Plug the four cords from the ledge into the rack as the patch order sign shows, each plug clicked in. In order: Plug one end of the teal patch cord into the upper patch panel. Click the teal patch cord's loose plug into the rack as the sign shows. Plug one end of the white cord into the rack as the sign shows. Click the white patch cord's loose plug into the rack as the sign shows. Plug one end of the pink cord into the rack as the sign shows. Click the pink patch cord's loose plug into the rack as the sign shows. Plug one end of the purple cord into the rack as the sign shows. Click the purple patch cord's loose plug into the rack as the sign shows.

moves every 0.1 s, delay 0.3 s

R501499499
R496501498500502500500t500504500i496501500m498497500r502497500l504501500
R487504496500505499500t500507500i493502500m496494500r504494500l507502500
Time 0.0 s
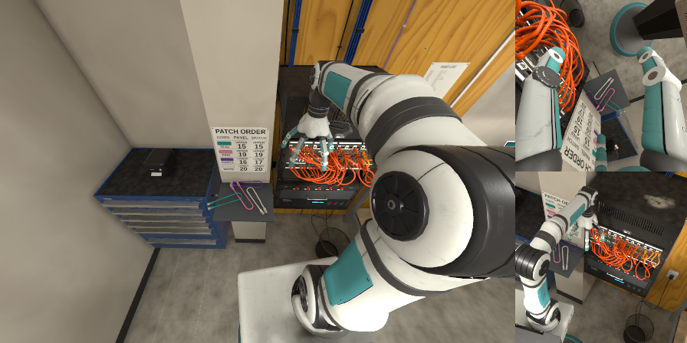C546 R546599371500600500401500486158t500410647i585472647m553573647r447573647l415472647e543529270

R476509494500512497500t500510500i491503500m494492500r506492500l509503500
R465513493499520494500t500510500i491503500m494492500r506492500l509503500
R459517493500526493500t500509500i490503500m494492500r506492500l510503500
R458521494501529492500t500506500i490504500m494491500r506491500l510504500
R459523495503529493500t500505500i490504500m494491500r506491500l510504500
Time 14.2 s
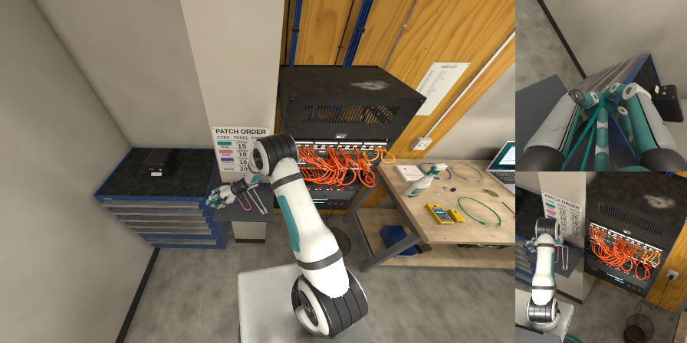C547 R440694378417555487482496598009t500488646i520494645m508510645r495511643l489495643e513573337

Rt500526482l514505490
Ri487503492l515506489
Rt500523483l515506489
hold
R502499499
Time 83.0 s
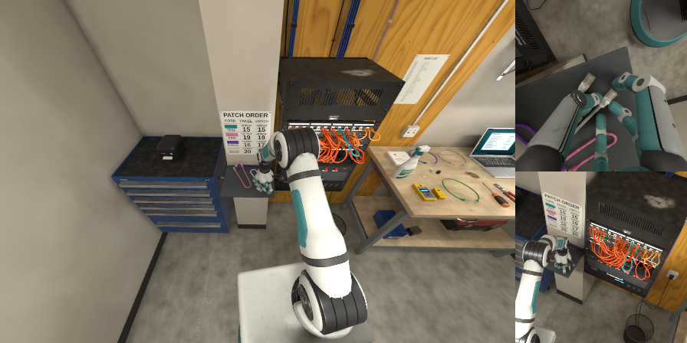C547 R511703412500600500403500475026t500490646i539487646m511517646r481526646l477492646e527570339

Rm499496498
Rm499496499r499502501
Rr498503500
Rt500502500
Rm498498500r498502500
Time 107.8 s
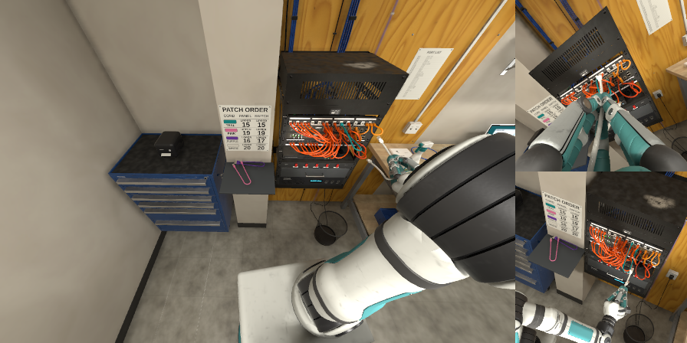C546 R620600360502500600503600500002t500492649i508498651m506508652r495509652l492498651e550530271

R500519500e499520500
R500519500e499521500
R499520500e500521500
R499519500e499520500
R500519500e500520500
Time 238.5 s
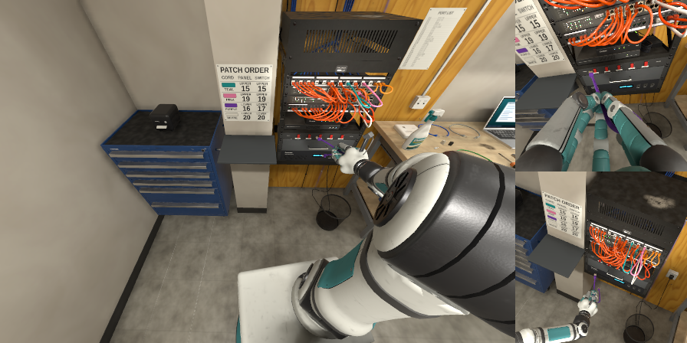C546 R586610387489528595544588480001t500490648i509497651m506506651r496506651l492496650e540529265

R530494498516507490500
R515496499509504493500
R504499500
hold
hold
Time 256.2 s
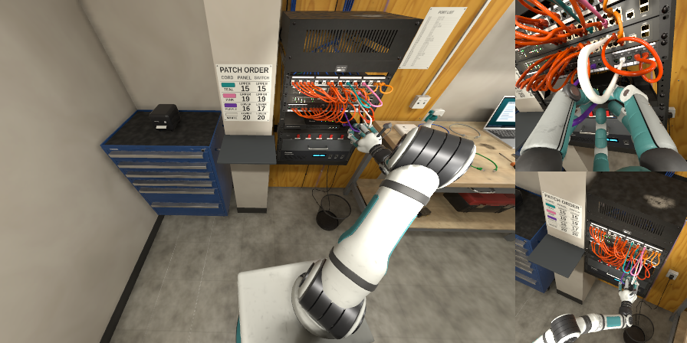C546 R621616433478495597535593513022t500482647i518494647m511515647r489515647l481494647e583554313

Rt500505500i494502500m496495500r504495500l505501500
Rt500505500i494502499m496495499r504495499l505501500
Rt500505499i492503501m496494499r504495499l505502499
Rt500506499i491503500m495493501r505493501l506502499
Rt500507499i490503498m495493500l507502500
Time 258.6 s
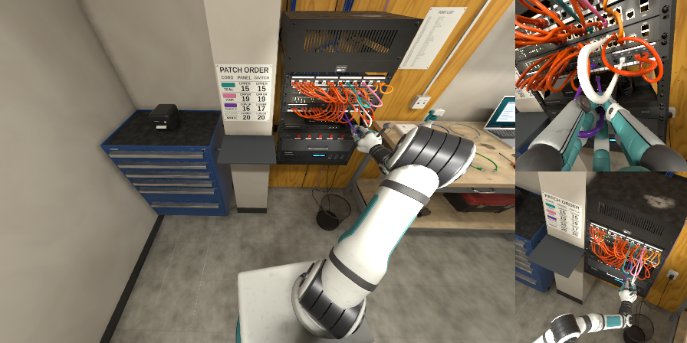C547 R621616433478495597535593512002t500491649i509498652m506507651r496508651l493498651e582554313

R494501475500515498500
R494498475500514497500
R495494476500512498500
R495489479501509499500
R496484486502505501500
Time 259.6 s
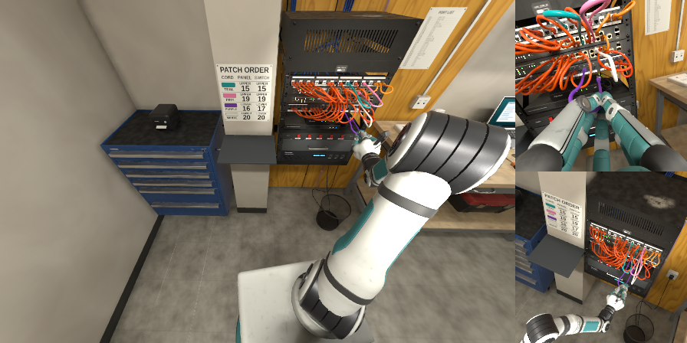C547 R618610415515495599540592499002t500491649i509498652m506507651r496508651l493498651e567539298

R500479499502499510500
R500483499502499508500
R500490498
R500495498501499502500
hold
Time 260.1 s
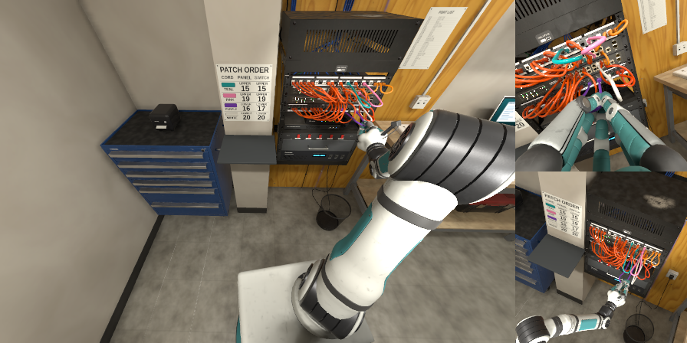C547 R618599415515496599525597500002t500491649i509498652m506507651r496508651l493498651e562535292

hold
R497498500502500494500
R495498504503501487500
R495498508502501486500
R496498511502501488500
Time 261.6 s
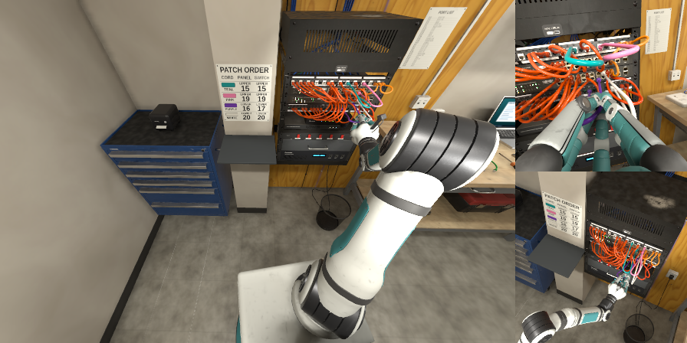C546 R616597425517487598549587503002t500491649i509498652m506507651r496508651l493498651e563538300

R501499503500499501500
R501500502
R501500500501500501500
hold
hold
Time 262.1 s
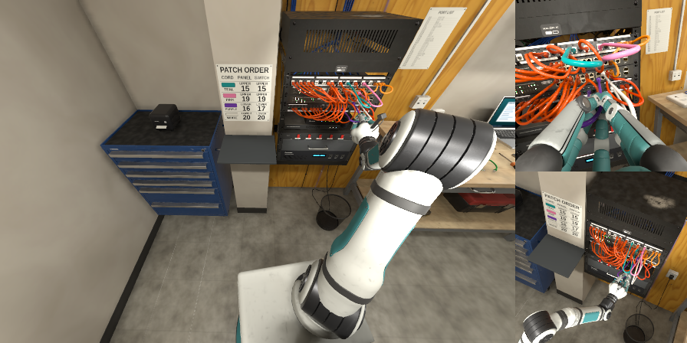C546 R616597427517487598548587503002t500491649i509498652m506507651r496508651l493498651e564539300

hold
hold
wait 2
R499498499499501500500
R499498500498501501500
R499497500
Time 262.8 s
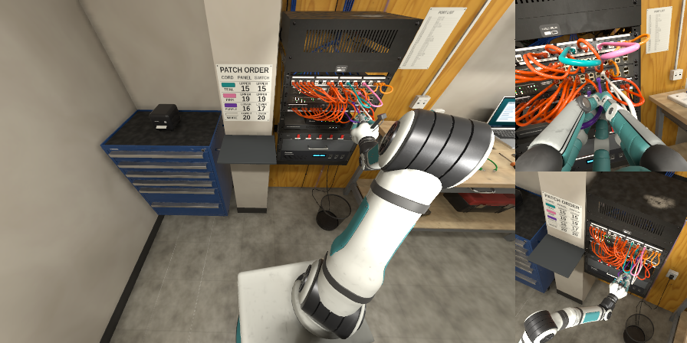C546 R617598427517487598548588504002t500491649i509498652m506507651r496508651l493498651e564539301

R500498500499501501500
R500498500499501501500
hold
hold
hold
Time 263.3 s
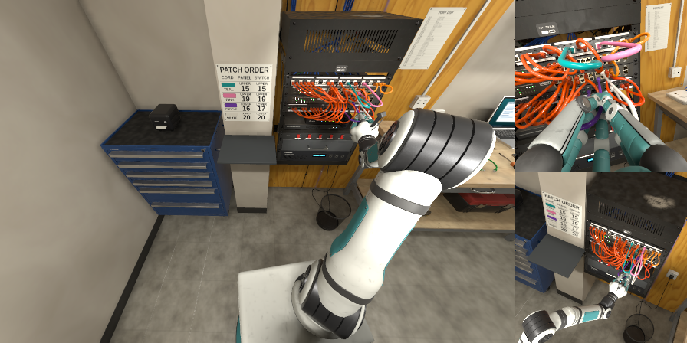C546 R616597428519489598546589501002t500491649i509498652m506507651r496508651l493498651e563539300

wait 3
R500499500500501499500
hold
R499499500500500499500
hold
R500499499
hold
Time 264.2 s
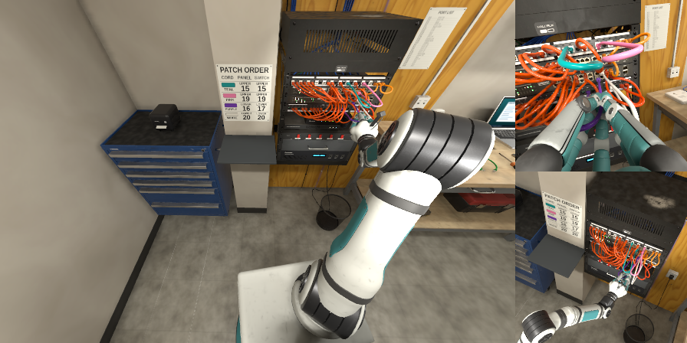C546 R616597428519490598547588500002t500491649i509497652m506507651r496508651l493498651e563539300

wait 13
R500498498
hold
hold
R500499499
hold
hold
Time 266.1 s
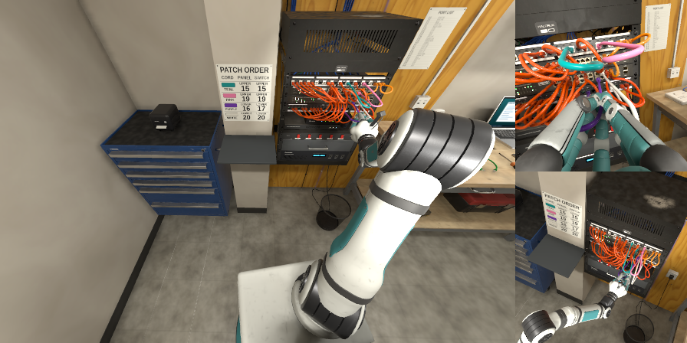C546 R616597428519490598547588500002t500491649i509497652m506507651r496508651l493498651e563539300

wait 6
R499499499
R499499500
hold
R500498500
hold
hold
hold
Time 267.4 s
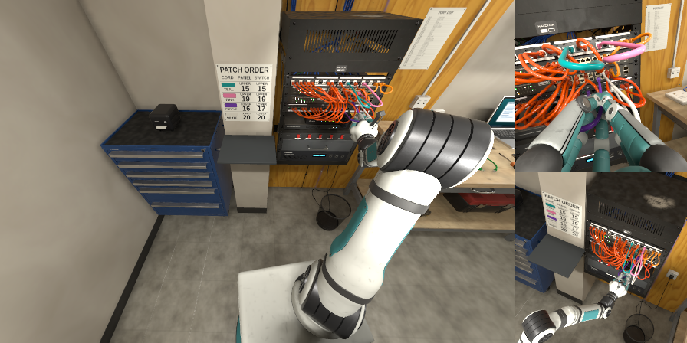C546 R616597429519490598547588500002t500491649i509497652m506507651r496508651l493498651e563539301

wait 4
R500500499
R501500498
hold
hold
hold
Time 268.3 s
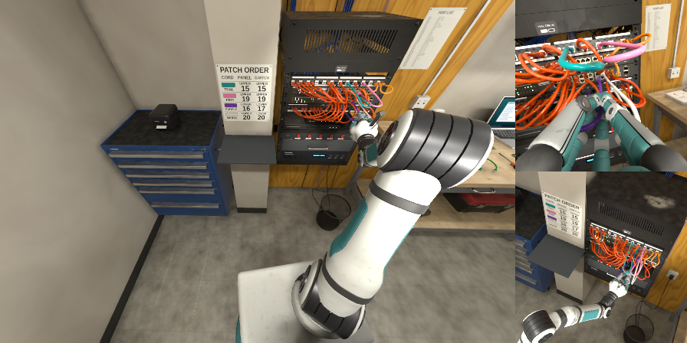C546 R616597429519490598547588500002t500491649i509497652m506507651r496508651l493498651e563539301

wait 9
R500499498
hold
hold
hold
hold
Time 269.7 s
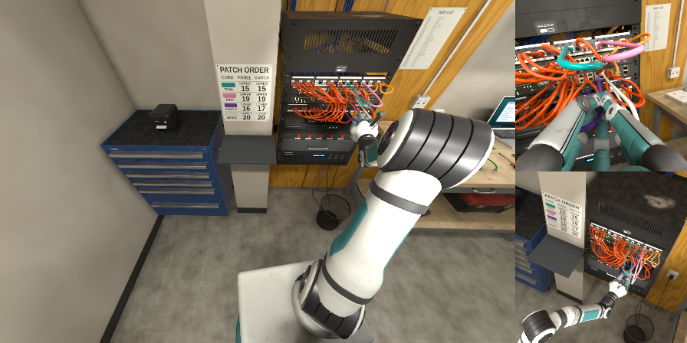C546 R617597429519490598547588500002t500491649i509497652m506507651r496508651l493498651e563539301

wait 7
R499498499
hold
R500498499
hold
hold
hold
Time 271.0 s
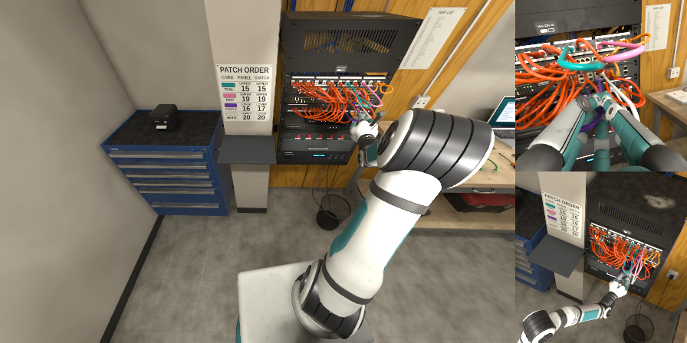C546 R616597429519490598547588500002t500491649i509497652m506507651r496508651l493498651e563539300

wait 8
R499498499
hold
hold
R500498498
hold
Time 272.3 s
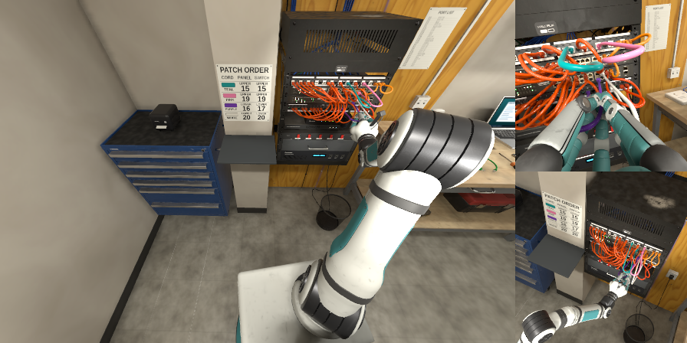C546 R616597429519490598547588500002t500491649i509497652m506507651r496508651l493498651e563539300

hold
hold
hold
hold
hold
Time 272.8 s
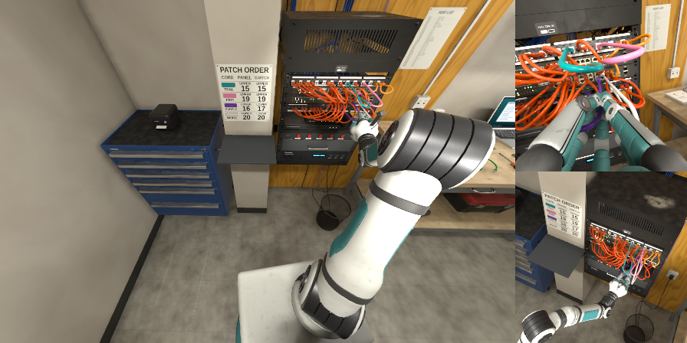C546 R616597429519490598547588500002t500491649i509497652m506507651r496508651l493498651e563539300

hold
R500500498
hold
R500500499
hold
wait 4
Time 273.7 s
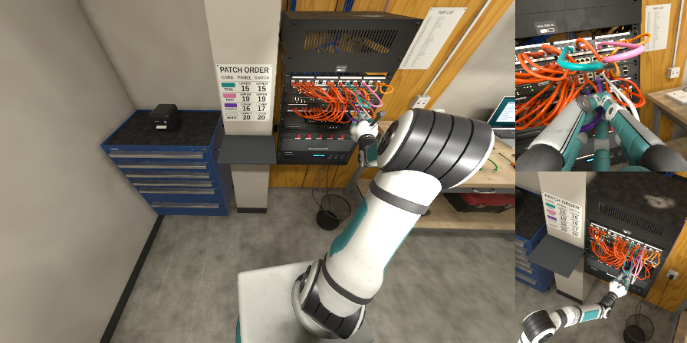C546 R617597429519490598547588500002t500491649i509497652m506507651r496508651l493498651e563539301

hold
hold
hold
hold
hold
hold
R500499499
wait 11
R500499499
R501499499500498500500
R503499499
R504499499500498500500
R502499500500498500500
R502499500
R501498500501499500500
R501498499
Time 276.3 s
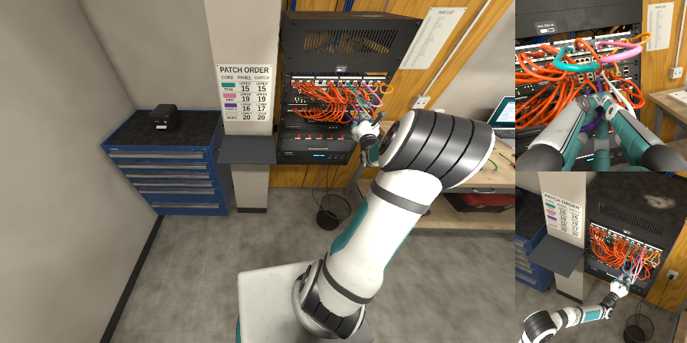C546 R617597429517490598547588501002t500491649i509497652m506507651r496508651l493498651e564539301

hold
hold
hold
hold
R501499500500498500500
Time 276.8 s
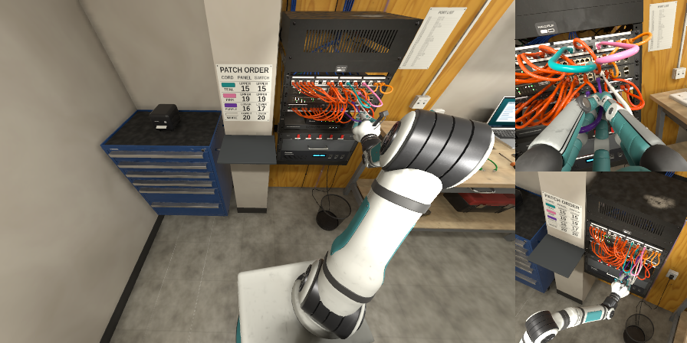C546 R618597429515489598547588502002t500491649i509497652m506507651r496508651l493498651e565540302

R503500501501497500500
R504501502501498500500
R504501502501498500500
R502499502
R500499502
R499499502
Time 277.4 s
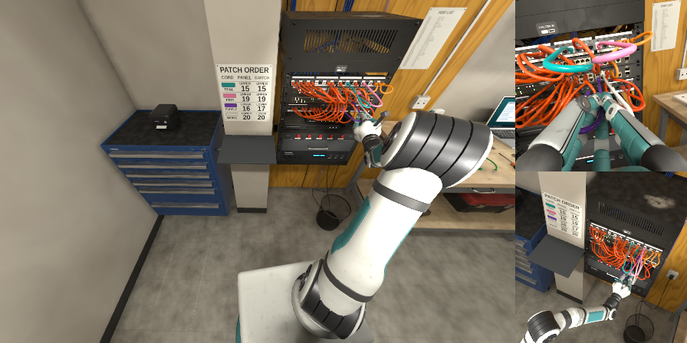C546 R619597430512489599547588504002t500491649i509497652m506507651r496508651l493498651e567541303

R500499501
R500499500
hold
hold
R500499498
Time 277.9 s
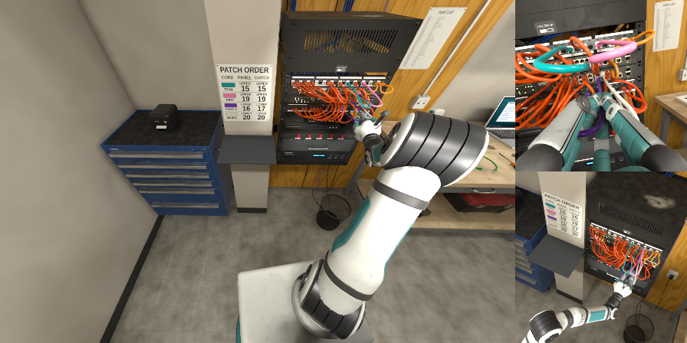C546 R620597432511488599547588506002t500491649i509497652m506507651r496508651l493498651e568542304

R500499497
R500499496
R499499495
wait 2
R500499496
hold
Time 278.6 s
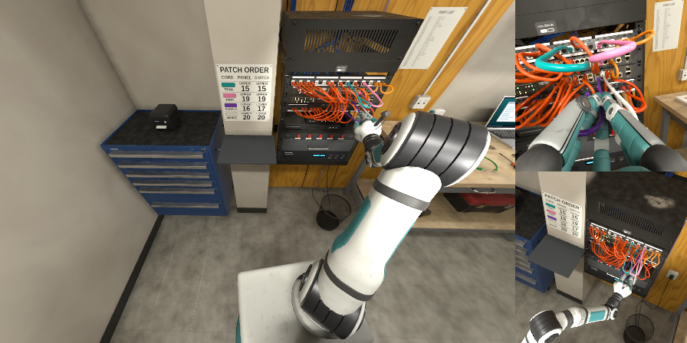C547 R620598431511488599547588506002t500491649i509497652m507507651r496508651l493498651e568542303

hold
R500499497t500534472i450516455m469459455r528458456l547515457
Rt500516486i470509477m481476477r516476478l526508480
R499499498t500493497i498500492m498500492r498500493l498499493
R499499498500500499500t500488497i516495497m508514497r488514497l484495496
R500500495499501494500t500483499i520494497m511518497r486518498l481495496
R500499492499502488500t500487500i515496497m509514498r490513498l482495497
R499499493498503479500t500495500i505498498m506509497r497504499l490497499
R499499492497503473500t500500501i499500499m502503499
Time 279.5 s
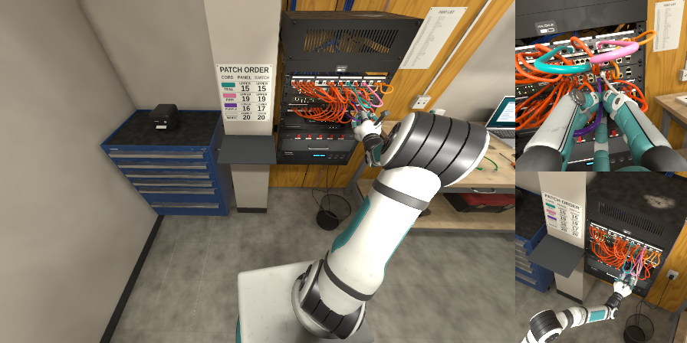C547 R619597432511488599548588506008t500486646i512495648m507509647r494509647l489496647e568542303

R499499489497503475500i498501501m499499501l499499501
R499499486498502481500m498497502r501499501l502500502
R498499483499501489500t500501500l504501502
R498499480
R498499478
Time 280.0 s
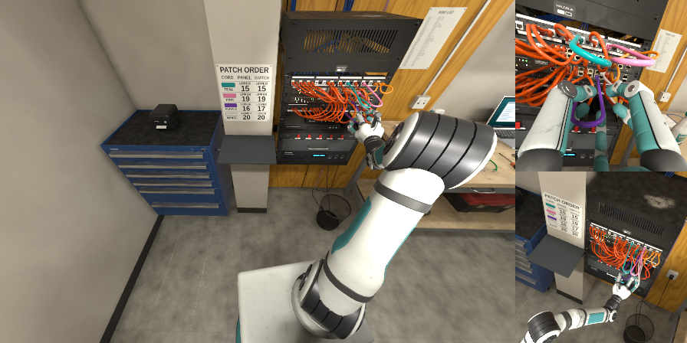C547 R619598428511488599577564499036t500475647i524492646m516523645r485520646l473491645e567540301

R498500476
R498499473
R497499471
R497500470
R497500469
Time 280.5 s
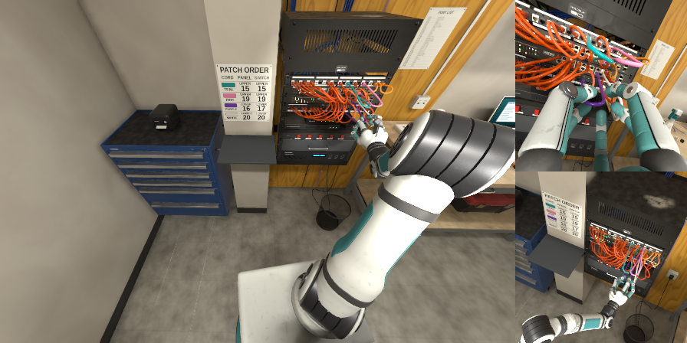C546 R618598417511488599583556498033t500476647i523493647m514520647r486520647l476492647e565537296

R497500469
R497500471
R498500477
R498499485
R499500492
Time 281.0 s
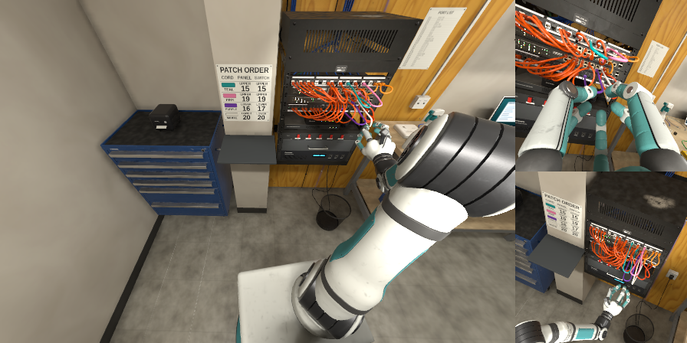C546 R617598401511488599583556498033t500476647i523493647m514520647r486520647l477492647e561534287

hold
hold
hold
hold
hold
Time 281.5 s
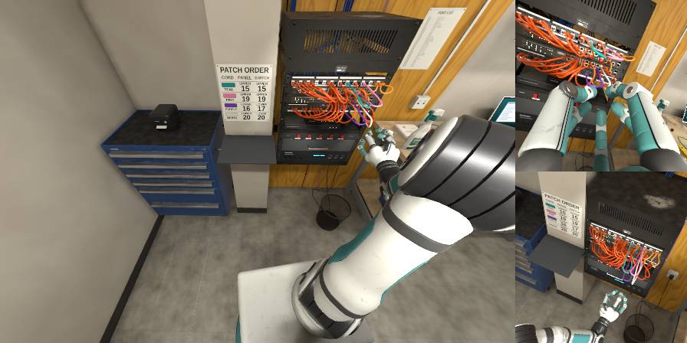C546 R616598394511488599583556498033t500476647i523493647m514520647r486520647l477492647e559532283

hold
hold
hold
hold
hold
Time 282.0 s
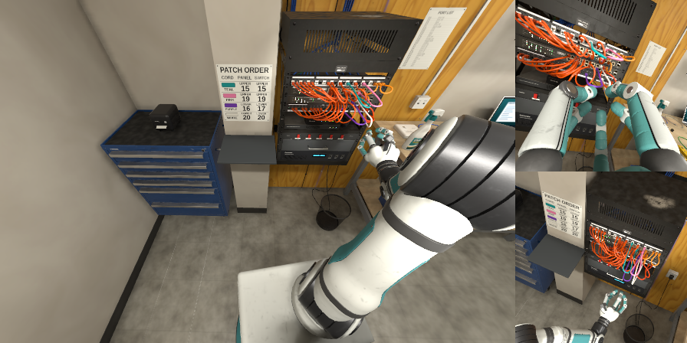C546 R616598394511488599583556498033t500476647i523493647m514520647r486520647l477492647e559532283

hold
hold
hold
hold
hold
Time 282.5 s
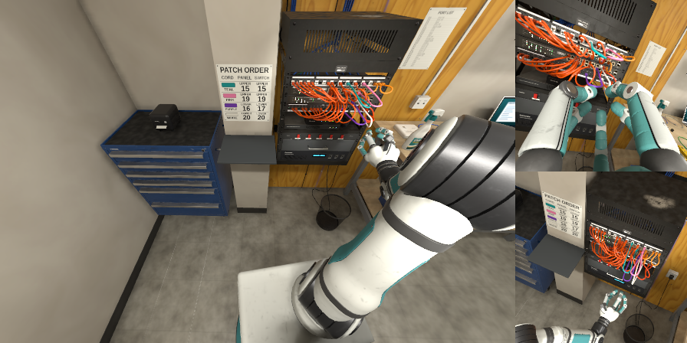C546 R616598394511488599583556498033t500476647i523493647m514520647r486520647l477492647e559532283

done
